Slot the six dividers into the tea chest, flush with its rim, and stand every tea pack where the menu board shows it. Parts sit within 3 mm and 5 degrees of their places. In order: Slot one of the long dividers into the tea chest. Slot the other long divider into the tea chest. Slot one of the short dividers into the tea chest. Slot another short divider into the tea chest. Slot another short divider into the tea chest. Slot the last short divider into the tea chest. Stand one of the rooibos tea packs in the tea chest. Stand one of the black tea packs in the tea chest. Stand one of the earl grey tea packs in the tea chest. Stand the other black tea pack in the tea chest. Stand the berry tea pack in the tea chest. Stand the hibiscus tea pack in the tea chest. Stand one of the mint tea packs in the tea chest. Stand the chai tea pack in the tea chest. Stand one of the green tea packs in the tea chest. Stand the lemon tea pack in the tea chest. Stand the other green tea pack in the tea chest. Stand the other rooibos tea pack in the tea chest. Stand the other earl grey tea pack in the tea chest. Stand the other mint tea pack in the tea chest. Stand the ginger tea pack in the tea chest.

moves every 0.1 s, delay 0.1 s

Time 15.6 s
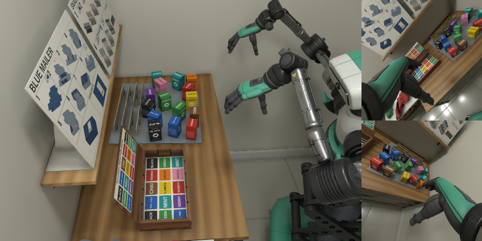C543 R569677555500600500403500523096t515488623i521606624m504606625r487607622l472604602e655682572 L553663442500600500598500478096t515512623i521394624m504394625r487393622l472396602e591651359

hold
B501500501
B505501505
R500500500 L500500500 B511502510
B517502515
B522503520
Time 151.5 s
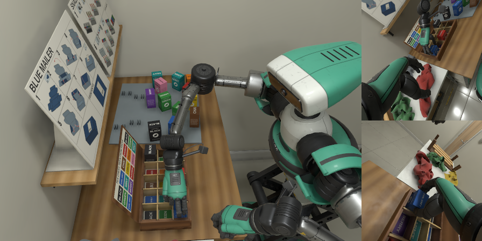C543 R499732395501600498507498400049t516515624i523579625m507579625r490543556l478542551e521674499 L535694350500600499585500448060t515491625i524416626m506416625r490460566l479461559e626679309

Ri500501500m500501500
R500500501500500499500t500498500i500502500m500502500
Rt500498500i500502500m500502500
Rt500496500i500503500m500503500
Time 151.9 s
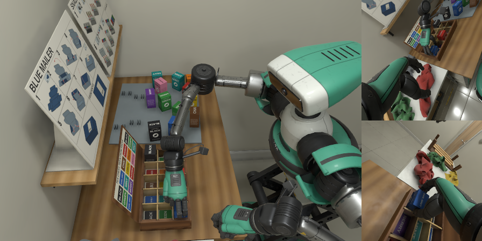C543 R499732395502600498507498400054t516513624i524582625m507581625r490543556l478542551e521675499 L535694350500600499585500448060t515491625i524416626m506416625r490460566l479461559e626679309

R500499500r500499501l500499501
Rt500498500r500499502l500500503
Rr500498506l500499503
Rr500499504l501498506
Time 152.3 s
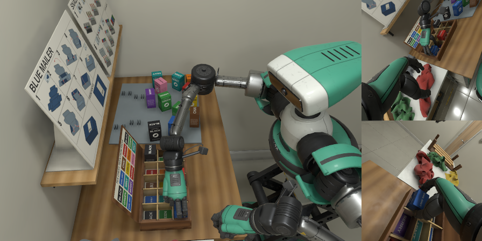C543 R499732395502600498507498400059t516509624i524584625m507584625r490542557l478542553e521675499 L535694350500600499585500448060t515491625i524416626m506416625r490460566l479461559e626679309

Rr500499506l501499503
Rr500499505l500500503
Rt499500500r500499503l500500502
Rr500500502
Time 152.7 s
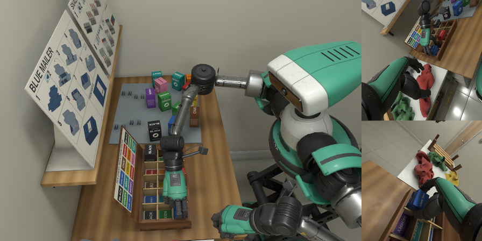C543 R499732395502600498507498400059t516509624i524584625m507584625r490540565l478540557e521675499 L535694350500600499585500448060t515491625i524416626m506416625r490460566l479461559e626679309

R500498500
R500493500
R499486502l501499501
R497482509
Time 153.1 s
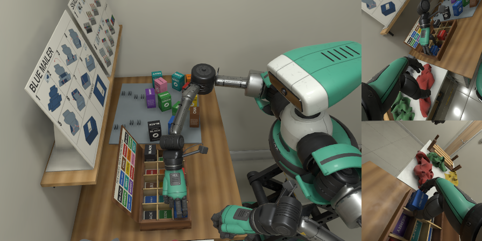C543 R498729395502600498507498400060t515509624i524584625m507584625r490540566l478540559e521673499 L535694350500600499585500448060t515491625i524416626m506416625r490460566l479461559e626679309

R495481518t500502500i500498500m499498500
R491482533500499500500t500504500
R486484545499499500500t500502500e509498537
R484491554498498500500t500504500i500498500m500498500e512501541
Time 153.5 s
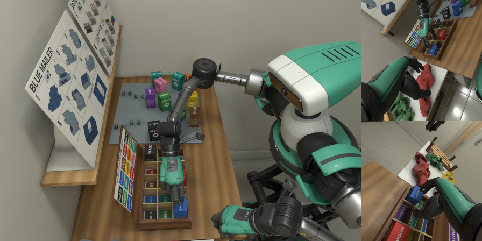C543 R495722408501600497508497400055t515512624i524582625m506582625r490540566l479539559e523672510 L535694350500600500585500448060t515491625i524416626m506416625r490460566l479461559e626679309

R484496557498497500500t500499500i500499500m501500500e515506542
R485501558498497500500t500499500e516510539
R485503558498497499500i500501500m500501500e517510535
R485504558498497499500e518510531
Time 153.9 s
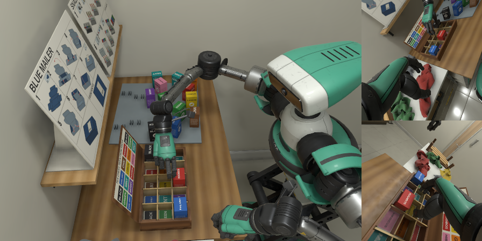C543 R488721433502600494512494401055t515512624i524581625m507582625r490540566l479539559e530675527 L535694350500600500585500448060t515491625i524416626m506416625r490460566l479461559e626679309

R484503558498497500500e518508528
R484502558497497500500e516507523
R484500558497497499500e516505520
R484497557498497499500
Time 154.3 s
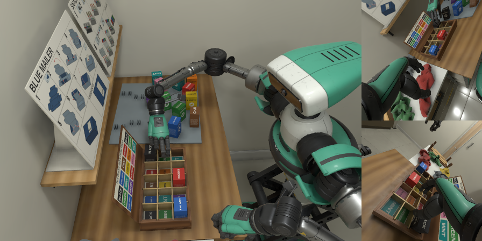C543 R481722458502599489516489402055t515512624i524582625m506582625r490540566l479539559e538678538 L535694350500600499585500448060t515491625i524416626m506416625r490460566l479461559e626679309

R484498557498497499500
R483501557498497500500
R483503556499498500500
R484506551e501500501
